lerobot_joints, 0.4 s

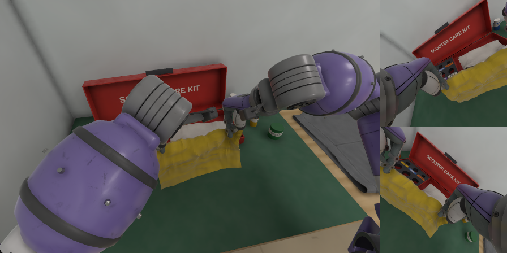R joints 155 46 -81 118 -96 103 -98, 492 -149 203, 0 0 -100, 97 -25 0, 0, tips 11 51 118, 20 40 122, 2 59 125, -13 47 122. L joints 145 29 -75 98 79 -91 55, 561 27 202, -1 0 -100, -97 24 1, 0, tips 12 -53 118, 20 -43 123, 5 -58 127, -12 -47 121. Torso joints 243. Base. Camera 286 158 550, 57 -47 -68, -63 -78 0
{"right_j1.pos": 155.4, "right_j2.pos": 46.4, "right_j3.pos": -80.9, "right_j4.pos": 118.1, "right_j5.pos": -96.4, "right_j6.pos": 103.5, "right_j7.pos": -97.9, "right_grip.pos": 0, "right_thumb_x.pos": 11.4, "right_thumb_y.pos": 51.1, "right_thumb_z.pos": 118.0, "right_index_x.pos": 20.3, "right_index_y.pos": 40.3, "right_index_z.pos": 121.7, "right_middle_x.pos": 2.0, "right_middle_y.pos": 59.3, "right_middle_z.pos": 125.2, "right_ring_x.pos": -12.6, "right_ring_y.pos": 47.3, "right_ring_z.pos": 121.6, "left_j1.pos": 145.5, "left_j2.pos": 28.5, "left_j3.pos": -75.0, "left_j4.pos": 97.8, "left_j5.pos": 78.7, "left_j6.pos": -90.5, "left_j7.pos": 54.9, "left_grip.pos": 0, "left_thumb_x.pos": 12.2, "left_thumb_y.pos": -52.5, "left_thumb_z.pos": 118.2, "left_index_x.pos": 20.4, "left_index_y.pos": -42.9, "left_index_z.pos": 122.8, "left_middle_x.pos": 4.6, "left_middle_y.pos": -58.2, "left_middle_z.pos": 126.7, "left_ring_x.pos": -12.3, "left_ring_y.pos": -46.9, "left_ring_z.pos": 121.2, "t1.pos": 243.3, "forward.pos": 0.0, "left.pos": 0.0, "turn_left.pos": 0.0}

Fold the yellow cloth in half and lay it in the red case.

{"right_j1.pos": 155.3, "right_j2.pos": 48.5, "right_j3.pos": -80.6, "right_j4.pos": 118.9, "right_j5.pos": -96.3, "right_j6.pos": 103.6, "right_j7.pos": -99.3, "right_grip.pos": 0, "right_thumb_x.pos": 19.9, "right_thumb_y.pos": 75.0, "right_thumb_z.pos": 103.1, "right_index_x.pos": 18.0, "right_index_y.pos": 23.0, "right_index_z.pos": 110.7, "right_middle_x.pos": 4.2, "right_middle_y.pos": 45.7, "right_middle_z.pos": 118.5, "right_ring_x.pos": -12.5, "right_ring_y.pos": 47.8, "right_ring_z.pos": 121.3, "left_j1.pos": 145.6, "left_j2.pos": 26.9, "left_j3.pos": -75.0, "left_j4.pos": 97.5, "left_j5.pos": 78.4, "left_j6.pos": -90.8, "left_j7.pos": 56.2, "left_grip.pos": 0, "left_thumb_x.pos": 19.6, "left_thumb_y.pos": -76.5, "left_thumb_z.pos": 102.9, "left_index_x.pos": 18.5, "left_index_y.pos": -24.8, "left_index_z.pos": 111.7, "left_middle_x.pos": 4.7, "left_middle_y.pos": -42.5, "left_middle_z.pos": 118.4, "left_ring_x.pos": -12.3, "left_ring_y.pos": -46.8, "left_ring_z.pos": 121.2, "t1.pos": 243.3, "forward.pos": 0.0, "left.pos": 0.0, "turn_left.pos": 0.0}
